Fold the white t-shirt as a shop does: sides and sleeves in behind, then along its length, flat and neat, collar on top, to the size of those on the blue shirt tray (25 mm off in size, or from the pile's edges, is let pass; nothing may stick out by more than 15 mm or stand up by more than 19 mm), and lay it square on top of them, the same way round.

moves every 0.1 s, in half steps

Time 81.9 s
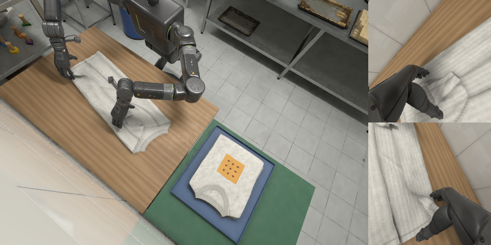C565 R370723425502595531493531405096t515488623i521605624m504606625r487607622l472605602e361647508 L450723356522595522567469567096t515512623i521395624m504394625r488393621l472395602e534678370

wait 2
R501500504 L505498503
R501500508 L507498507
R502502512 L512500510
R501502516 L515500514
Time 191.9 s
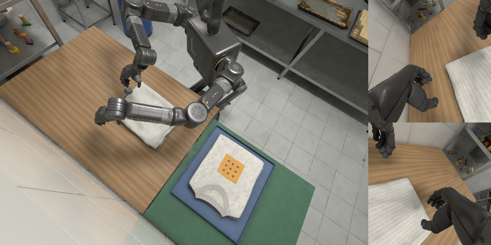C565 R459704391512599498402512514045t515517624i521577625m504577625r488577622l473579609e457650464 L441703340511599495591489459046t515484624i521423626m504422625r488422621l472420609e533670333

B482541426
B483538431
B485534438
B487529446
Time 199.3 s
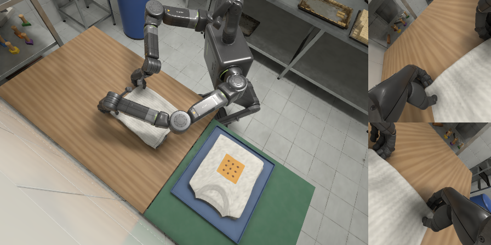C565 R464731408511599495409512541025t515525624i521565626m504565625r488563622l472569609e482665478 L433731365509599492576488436028t515477624i521434626m504434626r488434622l472432609e519685331

R508502499t500504500i500495500m500495500r500494500l500495500 L507502495t500495500i500506500m500505500r500505500l500506500
R508502499t500504500i500494500m500495500r500494500l500495500 L507502495t500495500i500506500m500506500r500505500l500506500
R508500499t500504500i500494500m500495500r500494500l500495500 L508502497t500494500i500507500m500506500r500505500l501506500
R508500499t500505500i500493499m500495500r500494500l500494500 L508502497t500494500i500507500m500506500r500505500l501506500
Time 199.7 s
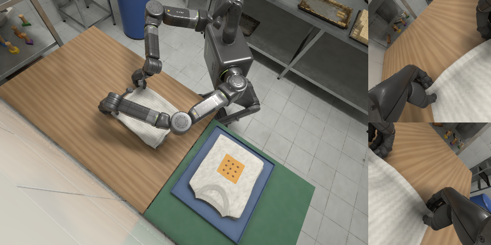C565 R465731407511599495409512541016t515529624i522561626m504559626r488555622l472563609e482665477 L434731364509599492576488436017t514473625i521440626m504440626r488440622l472439609e520685329

R508502499t500505500i499492499m500494500r500494500l500494500 L508502497t501494500i500508500m500506500r500505500l500506500
R508502499t500505500i499492499m500494499r500494499l500494500 L507502495t501493500i500509499m500506500r500505500l500505500
Rt500506500m501493499r500494499l500494500 Lt501492499i500510498m500507499r500505500l500506500
Rt500506500i500492499m501493499l500494500 Lt501497499i500506498m500508498r500505500l500506500
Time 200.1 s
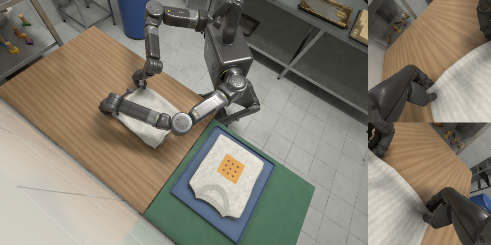C565 R466731407511599495409512541009t515531625i521556627m504555626r488548621l472555610e482664477 L434730363509599492576488436012t515472626i522445627m504445627r488446622l472446610e521685328

R504502501500500500500t500502499i500494499l500494500 L504504499m500508498r500505500l500506500
Ri500496499m500492499l501495500 Lm500508499r500505500
R504502501t500513497i499491497m500495497 Lt501486497i499508498m501503498r500505500
Rt501524493i499489495m500494496 Lt502476493i498513495m501505496r500503500
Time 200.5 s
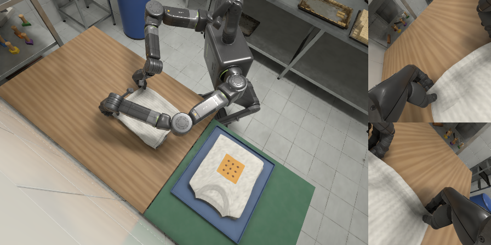C565 R466731407511599495409512541007t515530625i521551626m504552627r488547621l473549610e482664477 L434730363509599492576488436010t515473625i522447626m504448627r488452622l472451610e521685328

Rt503533489i498485494m501493495 Lt503467489i498517493m501507495
Rt503532488i498485494 Li498517493
Rm501491496 Li498516493
Rt504531488 Lt502471489m500509496
Lt502470489i495517493m501510496
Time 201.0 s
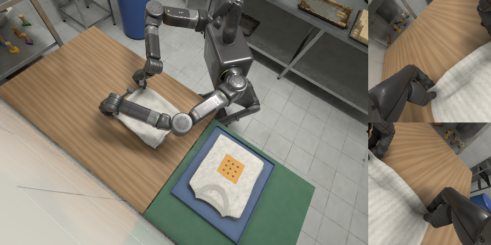C565 R466731407511599495409512541004t514532625i517551625m504552626r488547621l473549610e482664477 L434730363509599492576488436005t516468625i523449626m504448626r487452622l472451610e521685328

Ri503484493
Rm501490495
Rt504531488 Lt502469488i495518492m500511495
hold
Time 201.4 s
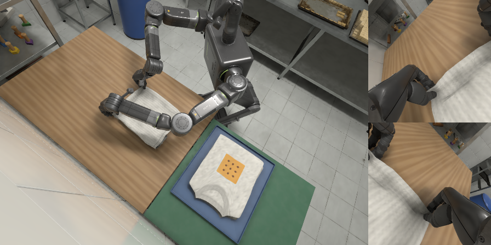C565 R466731407511599495409512541004t514533625i517552626m505552626r488547621l473549610e482664477 L434730363509599492576488436004t516468625i524449626m505448627r488453622l472451610e521685328

R500500502
L502500500
R500494502 L502496500
R502488502 L502488500
R502480502500502502500 L504480499502502500500
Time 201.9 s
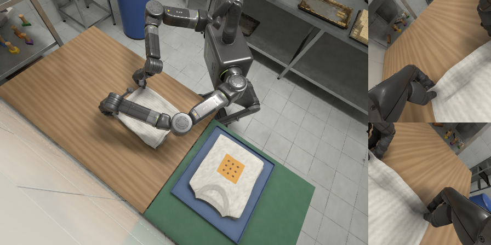C565 R466730407511599495409512541004t514534625i517552626m505552627r488547621l473549610e482664477 L434730363509599492576488436004t516468625i524449626m504448627r488453622l472451610e521685328

R504472501501500504500 L506470499502500502500
R506466501 L506464499
R507464503503498504500 L506462499502498502500
R505464503 L508462499502498502500m501511494
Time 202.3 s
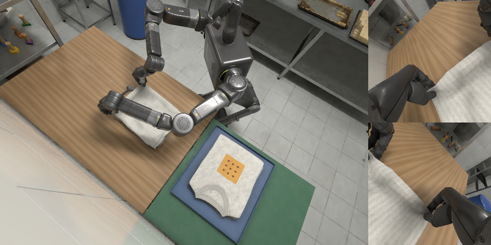C565 R467723407509600496409510540004t514534625i517552626m505552627r488547621l473549610e483661476 L435723363508599494576490436004t516468625i524449626m504448627r488453622l472451610e522683327

R505466503501496504500 L510464498503496504500
R505466503501496504500i503482493 L514464500503496504500
R507466505501496504500 L514466500502496502500
R507466505500496502500 L516466499500496502500
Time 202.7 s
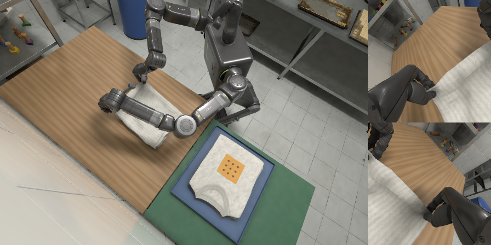C565 R468717407507600497408507538004t515534625i517552626m505552627r488547621l473549610e483658477 L437717362507600496578492438003t516467625i524449626m505448627r488453622l472451610e524681324

R507468505500494502500 L514468500500494502500
R507470505502494502500e506476501 L516468499503494504500
R507468505503494504500 L514468498503494504500
R507468505501494504500 L516468497503494504500e514486485
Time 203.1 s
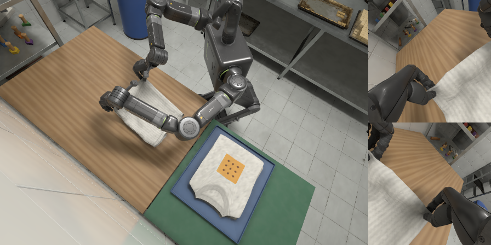C565 R469712407506600498406506535004t515534625i518552626m505552627r488547621l473549610e484653478 L440712362505600497580494441003t516467625i524449626m505448627r488453622l472451610e526679321

R507470505501494504500 L516470497502494502500
R507470505501494504500 L518470499503494504500
R509470505501494504500 L516472499503494504500
R509470505501494504500 L518472497503494504500
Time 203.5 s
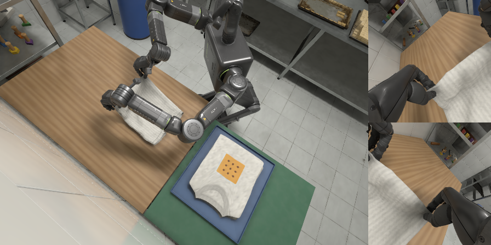C565 R470706408503600499405503531003t515534625i518552626m505552627r488547621l473549610e485650479 L443706361502600499583497444003t516467625i524449626m505448627r488453622l472451610e530676318

R507470505501494504500 L516472499
R507474505503494504500 L516474497500496502500
R507478503 L514478500500496502500
R507484503500498502500 L512482500500496502500
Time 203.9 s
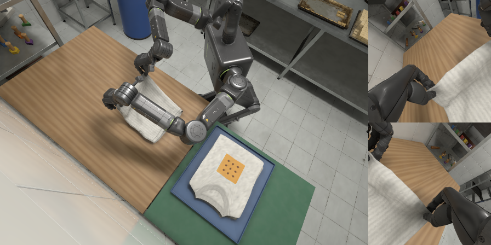C565 R471701408501600500404501528003t515534625i518553626m505552627r488547621l473549610e486647480 L446701360501600500585499447003t516467625i524449626m505448627r488453622l472451610e532675316

R505488503500498502500 L508488501
hold
hold
hold
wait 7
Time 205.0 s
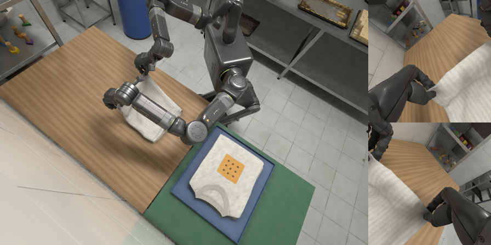C565 R471700408500600500404500527003t515534625i518553626m505552627r488547621l473549610e487647480 L446701360501600500585499447003t516467625i524449626m505448627r488453622l472451610e533675315

R502490502 L502490502500500502500
R503476504e496510501 L503474504e499500508
R505460503498500502500e496510501 L505456503e497494517
R505446503e500502502 L505444503e496482523
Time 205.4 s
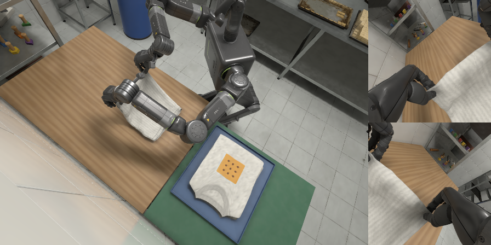C565 R471695408499600500404499527003t515534625i518553626m505552627r488547621l473549610e486647480 L446695360500600500585500447003t516467625i524449626m505448627r488453622l472451610e533674316

R503440504e504494499 L504440501e496476523
R500444502e506490497 L502444502e496472523
R500452502e508486497 L500450502e498470521
R502460502e508482499 L500460502e501468518
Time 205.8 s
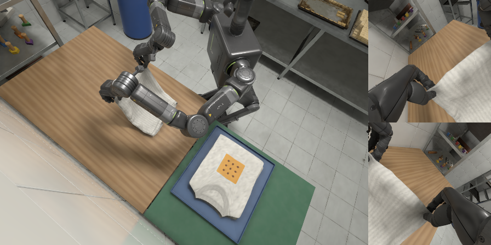C565 R471685408499600500404499527003t515534625i518553626m505552627r488547621l473549610e487645480 L447685360500600500585500447003t516467625i524449626m505448627r488453622l472451610e532669320

R502456502e508480499 L500454502e501466518
R503454504e508480497 L500454502e499466518
R501458504e508482497 L500458502e499468516
R500462502e508484497 L500462502e499470516
